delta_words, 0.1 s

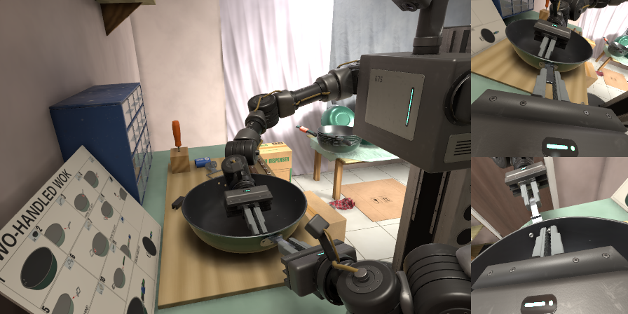R 34 387 532, 23 28 -93, -97 0 -24, 7. L 85 365 452, -35 29 89, 93 0 37, 13. Base. Camera 475, -2 36 93, 100 5 0

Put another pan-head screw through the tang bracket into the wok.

R right 1 down 1 near 3 close 7 L right 0 close 13 B500500500
